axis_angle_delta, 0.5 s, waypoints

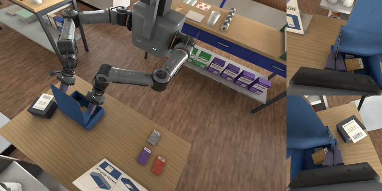R 662 -249 170, 61 -2 -79, -3 -100 0, 6. L 664 -28 158, 70 2 -72, 2 -100 0, 6. Base. Camera 853 360 944, -51 -20 -84, -53 84 12

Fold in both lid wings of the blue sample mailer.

right position: -2.2 0.6 -2.5; rotation: 0.08 -0.97 -0.22 16.8; gripper: 0.0
left position: -1.9 -0.6 -2.3; rotation: -0.05 -0.97 0.26 16.9; gripper: 0.0
